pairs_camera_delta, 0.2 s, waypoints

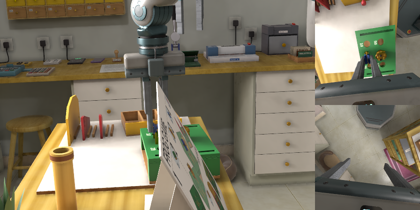R 124 -287 1662, 4 97 26, -58 23 -78, 128. L -1 47 1002, 5 97 26, 99 -7 11, 20. Base. Camera 406, -4 -97 -26

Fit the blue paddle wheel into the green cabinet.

R: position x=+0 y=+0 z=+0 rotation rx=+0.0 ry=+0.0 rz=+0.1 | L: position x=+0 y=+4 z=+1 rotation rx=+0.0 ry=+0.1 rz=+0.3 grip=-4 | base forward=+0 left=+0 turn_left=+0.0
